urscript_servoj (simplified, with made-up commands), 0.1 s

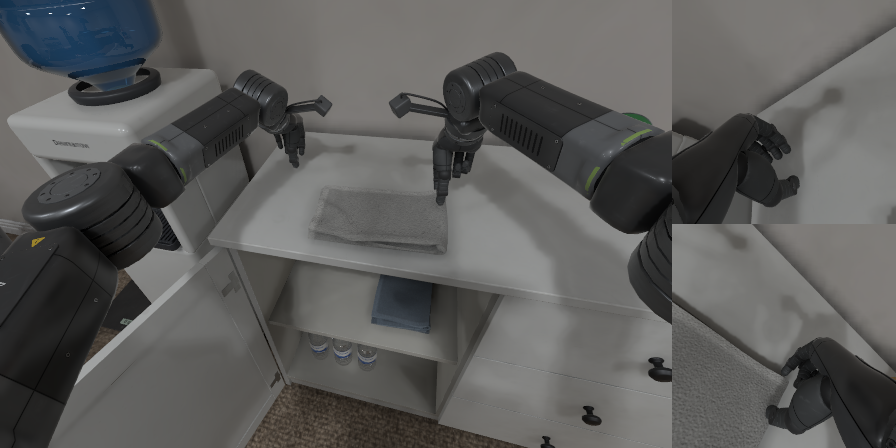R joints 110 -1 -97 34 88 -71 32, 716 -18 406, -24 -2 -97, 97 8 -24, 28, tips 15 17 124, 15 76 125, 6 43 75, -10 40 66, -22 39 60. L joints 102 27 -83 42 64 -56 31, 798 302 400, 9 2 -100, -98 -17 -9, 30, tips 14 -24 124, 21 -70 125, 4 -69 125, -13 -70 121, -28 -72 109. Torso joints 145. Camera 197 25 789, 69 23 -68, 26 -96 -6
right: servoj([1.9124, -0.0261, -1.6950, 0.5873, 1.5284, -1.2456, 0.5537])
right: rq_move(181)
right: set_thumb([0.015, 0.017, 0.124])
right: set_index([0.015, 0.076, 0.125])
right: set_middle([0.006, 0.043, 0.075])
right: set_ring([-0.010, 0.040, 0.066])
right: set_little([-0.022, 0.039, 0.060])
left: servoj([1.7768, 0.4694, -1.4538, 0.7360, 1.1242, -0.9700, 0.5392])
left: rq_move(175)
left: set_thumb([0.014, -0.024, 0.124])
left: set_index([0.021, -0.070, 0.125])
left: set_middle([0.004, -0.069, 0.125])
left: set_ring([-0.013, -0.070, 0.121])
left: set_little([-0.028, -0.072, 0.109])
set_torso([0.145])

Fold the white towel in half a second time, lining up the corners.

right: servoj([1.9057, -0.0377, -1.6953, 0.5762, 1.5215, -1.2348, 0.5566])
right: rq_move(182)
right: set_index([0.016, 0.076, 0.125])
right: set_middle([0.006, 0.043, 0.074])
right: set_little([-0.021, 0.039, 0.060])
left: servoj([1.7770, 0.4697, -1.4539, 0.7368, 1.1241, -0.9702, 0.5395])
left: set_middle([0.004, -0.070, 0.125])
left: set_ring([-0.012, -0.069, 0.121])
left: set_little([-0.027, -0.072, 0.109])
